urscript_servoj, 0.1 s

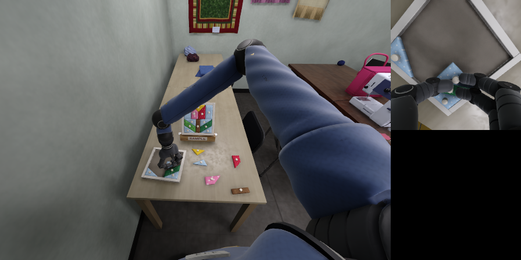R joints 97 18 -126 107 -56 -3 -112, 657 -35 40, -1 0 -100, 32 -95 0, 6, tips 0 -16 158, 15 15 160, -15 10 159. Torso joints 768. Base. Head -17 43. Camera 137 -29 813, 69 -21 -69, -30 -96 0
servoj([1.6908, 0.3193, -2.1974, 1.8758, -0.9774, -0.0537, -1.9625])
rq_move(245)
set_thumb([0.000, -0.016, 0.158])
set_index([0.015, 0.015, 0.160])
set_middle([-0.015, 0.010, 0.159])
set_torso([0.768])
set_base([0.000, 0.000, 0.0000])
set_head([-0.3007, 0.7570])

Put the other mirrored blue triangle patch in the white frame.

servoj([1.6787, 0.3179, -2.2030, 1.8665, -0.9694, -0.0608, -1.9785])
rq_move(249)
set_thumb([0.000, -0.015, 0.157])
set_index([0.015, 0.013, 0.159])
set_middle([-0.015, 0.011, 0.159])
set_base([0.000, 0.000, -0.0003])
